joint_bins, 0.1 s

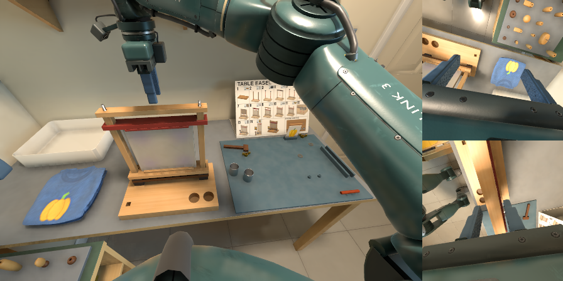R joints 113 -9 -93 44 -69 102 -32, 515 63 396, 0 0 -100, 100 -7 0, 39. L joints 124 73 -83 124 -57 116 -121, 291 301 409, 0 0 -100, 0 100 0, 110. Torso joints 400. Base. Camera 112 -14 575, 74 -13 -66, -17 -99 0

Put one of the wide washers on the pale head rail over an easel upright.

129 141 127 142 129 126 128 90 128 128 128 128 128 128 128 255 128 128 128 128
